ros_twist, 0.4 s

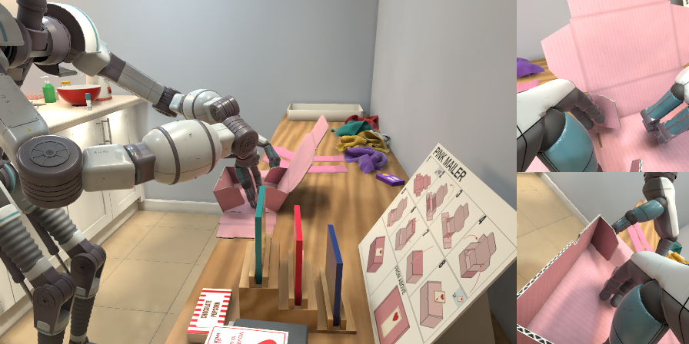R 740 10 24, 22 5 -97, -10 99 3, 71, tips 20 12 152, 30 103 154, 6 103 154. L 721 161 50, 3 -39 -92, -100 -9 0, 94, tips 21 -1 154, 30 -115 155, 6 -116 154. Base. Camera 935 -1097 476, -15 94 -32, 99 16 -1

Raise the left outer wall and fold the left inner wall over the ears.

right_twist: {linear: {x: 0.000, y: 0.000, z: 0.000}, angular: {x: 0.00, y: 0.00, z: 0.00}}
right_gripper: {position: 0.070}
right_thumb: {thumb_x: 0.000, thumb_y: 0.000, thumb_z: 0.000}
right_index: {index_x: 0.000, index_y: 0.000, index_z: 0.000}
right_middle: {middle_x: 0.000, middle_y: 0.000, middle_z: 0.000}
left_twist: {linear: {x: -0.007, y: 0.076, z: 0.017}, angular: {x: 0.13, y: 0.01, z: 0.00}}
left_gripper: {position: 0.096}
left_thumb: {thumb_x: 0.000, thumb_y: 0.005, thumb_z: 0.000}
left_index: {index_x: 0.000, index_y: -0.003, index_z: 0.001}
left_middle: {middle_x: 0.000, middle_y: -0.003, middle_z: 0.000}
cmd_vel: {linear: {x: 0.000, y: 0.000}, angular: {z: 0.000}}
